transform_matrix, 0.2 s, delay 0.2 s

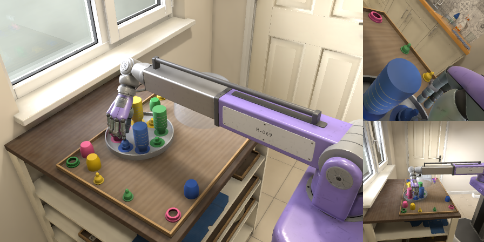R 762 25 88, 3 8 -100, -29 96 6, 23, tips 15 29 122, 21 67 123, 4 66 123, -13 67 120, -28 70 108. Base. Camera 37 669 856, 47 -64 -61, -82 -57 -3
matrix: -0.957 -0.289 0.033 0.762 -0.286 0.955 0.078 0.025 -0.054 0.065 -0.996 0.088; gripper: 0.023; thumb: 0.015 0.029 0.122; index: 0.021 0.067 0.123; middle: 0.004 0.066 0.123; ring: -0.013 0.067 0.120; little: -0.028 0.070 0.108
base: 0.000 0.000 0.000

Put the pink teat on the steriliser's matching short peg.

matrix: -0.981 -0.186 0.058 0.738 -0.182 0.981 0.068 -0.010 -0.069 0.056 -0.996 0.169; gripper: 0.024; thumb: 0.015 0.028 0.122; index: 0.021 0.066 0.123; middle: 0.004 0.067 0.123; little: -0.028 0.071 0.108
